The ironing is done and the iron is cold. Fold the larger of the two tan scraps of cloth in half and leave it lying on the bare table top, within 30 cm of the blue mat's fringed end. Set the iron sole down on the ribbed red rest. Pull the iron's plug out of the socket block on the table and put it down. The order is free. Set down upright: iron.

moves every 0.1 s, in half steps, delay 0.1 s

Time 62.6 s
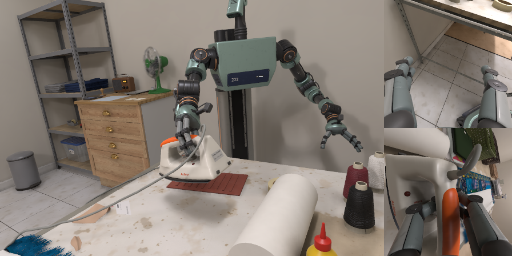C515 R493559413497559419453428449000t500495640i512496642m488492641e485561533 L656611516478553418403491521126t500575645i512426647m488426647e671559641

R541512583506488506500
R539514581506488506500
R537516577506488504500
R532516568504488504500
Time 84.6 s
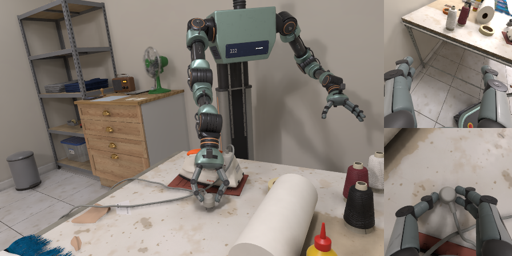C515 R501599417487581443401487504032t500473645i512522646m488523646e507522524 L656576516478553418403491521126t500575645i512426647m488426647e671524641

Rt500484500i500518500m500518500
R500500502t500486500i500517500m500516500
Rt500492500i500511500
hold
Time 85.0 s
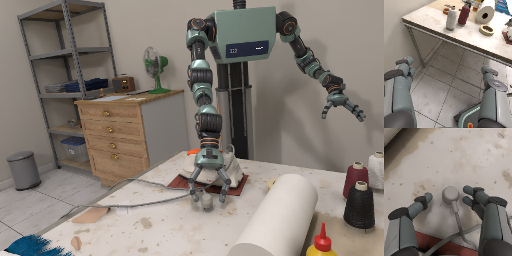C515 R501599417487581443401487504064t500459645i512539647m488539646e507523524 L656576516478553418403491521126t500575645i512426647m488426647e671524641

hold
hold
hold
hold
R500490502
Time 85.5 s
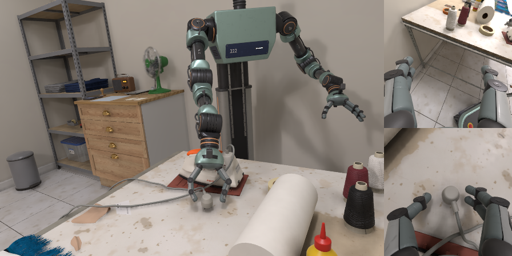C515 R501599417487581443401487504065t500458645i512541647m488541646e507523524 L656576516478553418403491521126t500575645i512426647m488426647e671524641

R499470508
R499452514502500498500
R499440518
R501426522504500494500
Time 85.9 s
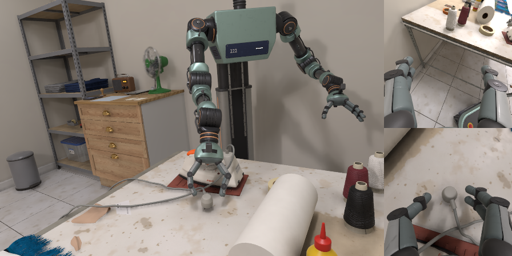C515 R501591419488582444401488504065t500458645i512541647m488541646e504528530 L656576516478553418403491521126t500575645i512426647m488426647e671524641

R500414528509500491500
R500406528511498489500
R500410528511498489500
R498422526511500491500
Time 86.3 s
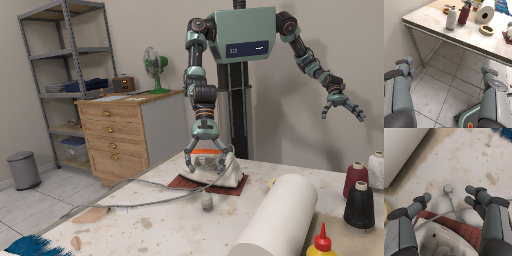C515 R502572425494586449400494502065t500458645i512541647m488541646e498530534 L656576516478553418403491521126t500575645i512426647m488426647e671524641

R499442520509500493500
R499464512
R500486504502500498500
hold
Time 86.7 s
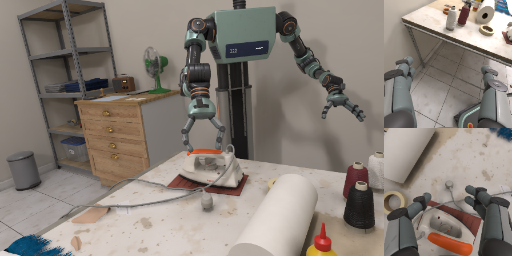C515 R502561428497588453400498502065t500458645i512541647m488541646e496529533 L656576516478553418403491521126t500575645i512426647m488426647e671524641

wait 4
R500500502
hold
hold
hold
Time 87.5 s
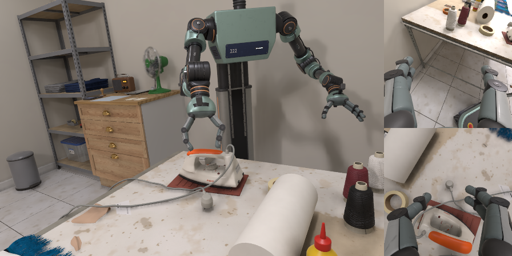C515 R502561428497588453400498502065t500458645i512541647m488541646e496529533 L656576516478553418403491521126t500575645i512426647m488426647e671524641

R503490516
R506478532
R507466551
R508456563
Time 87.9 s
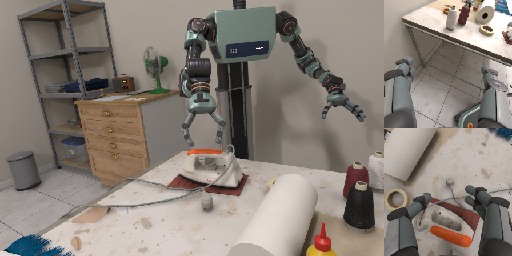C515 R503557434497588453400498502065t500458645i512541647m488541646e494531537 L656576516478553418403491521126t500575645i512426647m488426647e671524641

R511452571
R513450575
R511452571
R510456565
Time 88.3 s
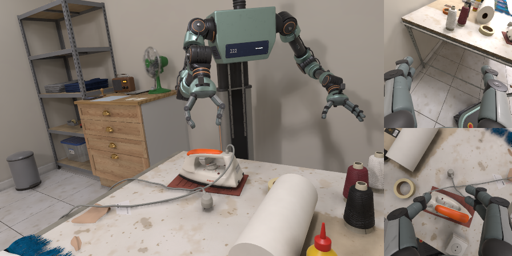C515 R505546449497588453400498502065t500458645i512541647m488541646e489535544 L656576516478553418403491521126t500575645i512426647m488426647e671524640

R507468549
R504478532
R503490518
hold
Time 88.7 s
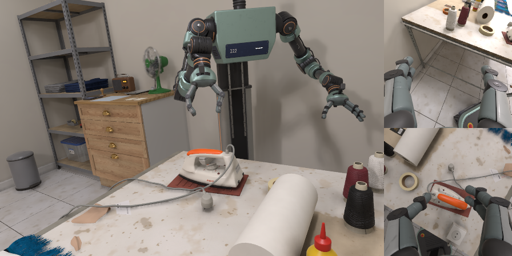C515 R507540457497588453400498502065t500458645i512541647m488541646e488536546 L656576516478553418403491521126t500575645i512426647m488426647e671525640

hold
hold
hold
hold
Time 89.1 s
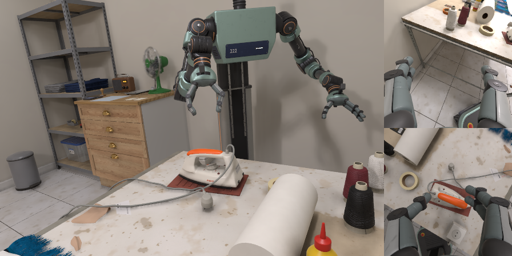C515 R507540457497588453400498502065t500458645i512541647m488541646e488536546 L656576516478553418403491521126t500575645i512426647m488426647e671525640

hold
hold
hold
hold
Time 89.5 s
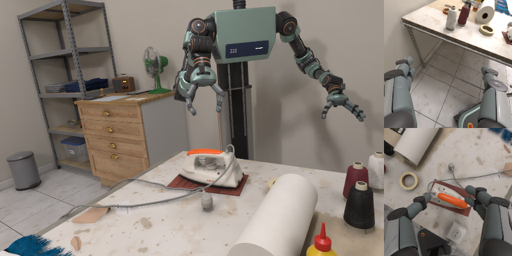C515 R507540457497588453400498502065t500458645i512541647m488541646e488536546 L656576516478553418403491521126t500575645i512426647m488426647e671525640

done
